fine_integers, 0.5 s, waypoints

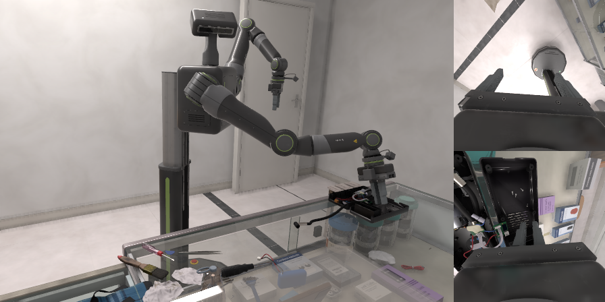R 749 -228 51, 27 -26 -93, 66 -65 38, 13. L 311 321 278, 0 0 -100, 0 -100 0, 110. Camera 490 -1335 478, -24 93 -26, 96 26 4
74907,-22836,5102,25643,10737,2111,1302,31079,32072,27846,31415,-1,-31,11000

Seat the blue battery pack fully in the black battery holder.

74602,-22572,8929,25650,10735,2079,1302,31063,32046,30819,31417,-2,-31,11000
